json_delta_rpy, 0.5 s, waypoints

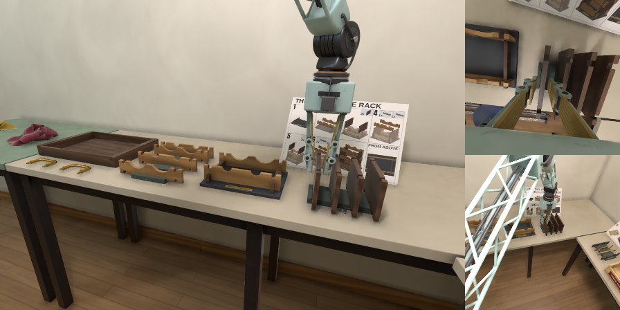R 815 -543 109, 0 0 -100, 1 -100 0, 32. Base. Camera 80 -531 377, 89 32 -33, 34 -94 1

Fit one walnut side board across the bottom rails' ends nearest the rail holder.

{"arm": {"grip": 0.00}}
